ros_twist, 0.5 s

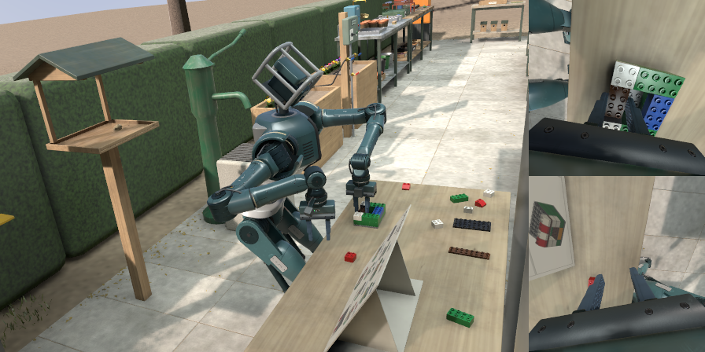R 234 -425 136, 1 0 -100, -99 -14 -1, 46. L 325 -37 38, 0 0 -100, 99 -16 0, 31. Base. Camera 538 -1749 917, -31 87 -38, 95 29 -10

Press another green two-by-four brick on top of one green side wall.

right_twist: {linear: {x: 0.000, y: 0.000, z: 0.000}, angular: {x: 0.00, y: 0.00, z: 0.00}}
right_gripper: {position: 0.046}
left_twist: {linear: {x: 0.000, y: 0.000, z: 0.016}, angular: {x: 0.00, y: -0.01, z: 0.01}}
left_gripper: {position: 0.045}
cmd_vel: {linear: {x: 0.000, y: 0.000}, angular: {z: 0.000}}
